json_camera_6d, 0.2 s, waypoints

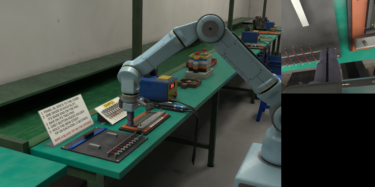R -39 113 1357, -1 96 28, 45 -24 86, 1. Base. Camera 546, 1 -96 -28
{"arm": {"position": [-0.039, 0.113, 1.357], "rotation": [-0.893, -0.137, 0.430, 0.451, -0.243, 0.859], "gripper": 0.001}, "base": [0.000, 0.000, 0.000]}

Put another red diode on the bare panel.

{"arm": {"position": [-0.028, 0.099, 1.402], "rotation": [-0.893, -0.136, 0.430, 0.451, -0.243, 0.859], "gripper": 0.000}, "base": [0.000, 0.000, 0.000]}
